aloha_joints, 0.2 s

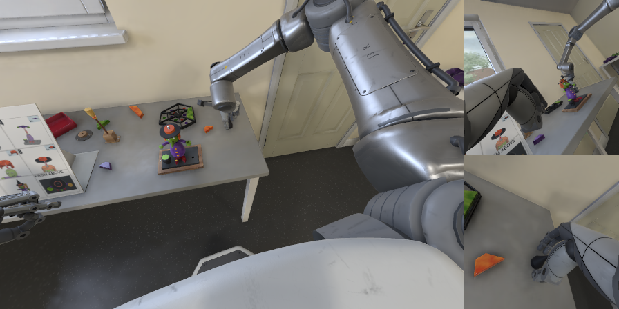R joints 100 42 -118 88 -112 59 -67, 682 -185 27, 0 0 -100, 83 -56 0, 45, tips 14 20 134, 25 81 135, 7 81 136, -11 43 71. L joints -36 110 -9 114 -130 -55 -150, 402 354 142, 47 -62 -62, -43 45 -78, 0, tips 23 -48 87, 19 -52 134, 7 -47 80, -11 -44 71. Torso joints 621. Base. Camera 125 -21 552, 57 -19 -80, -31 -95 0
[-0.620, 1.924, -0.158, 1.983, -2.271, -0.969, -2.617, 0.00, 0.023, -0.048, 0.087, 0.019, -0.052, 0.134, 0.007, -0.047, 0.080, -0.011, -0.044, 0.071, 1.751, 0.725, -2.062, 1.530, -1.957, 1.034, -1.175, 0.44, 0.014, 0.020, 0.134, 0.025, 0.081, 0.135, 0.007, 0.081, 0.136, -0.011, 0.043, 0.071, 0.621, 0.000, 0.000, 0.000]

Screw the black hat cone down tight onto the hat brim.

[-0.620, 1.924, -0.159, 1.983, -2.271, -0.969, -2.618, 0.00, 0.023, -0.048, 0.087, 0.018, -0.052, 0.134, 0.007, -0.047, 0.081, -0.011, -0.044, 0.071, 1.735, 0.714, -2.064, 1.523, -1.973, 1.029, -1.159, 0.43, 0.013, 0.020, 0.134, 0.025, 0.081, 0.135, 0.007, 0.082, 0.135, -0.011, 0.043, 0.071, 0.621, 0.000, 0.000, 0.000]
